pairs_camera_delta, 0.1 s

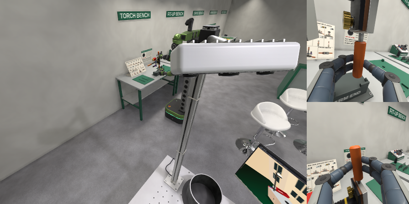R 98 -870 2317, -33 -59 74, 94 -26 21, 17, tips 0 -19 144, 12 15 146, -12 15 146. L 115 -672 2487, -39 -57 72, 92 -30 26, 16, tips 0 18 144, 12 -15 146, -12 -15 146. Base. Camera 1866, 1 -81 -59

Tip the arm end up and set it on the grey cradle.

R: position x=-10 y=+6 z=-7 rotation rx=+5.2 ry=+3.6 rz=-3.6 grip=-15 thumb thumb_x=+0 thumb_y=+27 thumb_z=-13 index index_x=+0 index_y=-23 index_z=-12 middle middle_x=+0 middle_y=-26 middle_z=-13 | L: position x=+13 y=-10 z=+6 rotation rx=+5.0 ry=+3.5 rz=-3.8 grip=-15 thumb thumb_x=+0 thumb_y=-29 thumb_z=-15 index index_x=+0 index_y=+22 index_z=-11 middle middle_x=+0 middle_y=+22 middle_z=-11 | base forward=+0 left=+0 turn_left=+0.0
